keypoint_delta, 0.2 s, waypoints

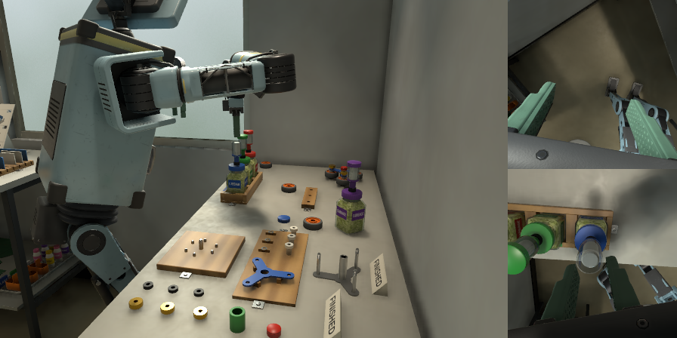R -59 247 1279, 2 100 0, 8 0 -100, 31. L -333 238 1671, 1 100 0, 57 -1 -82, 80. Base. Camera 494, 0 28 96, 100 0 0

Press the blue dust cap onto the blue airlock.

R515490478493500528503500475 L500501500500500499500500499 B500500500
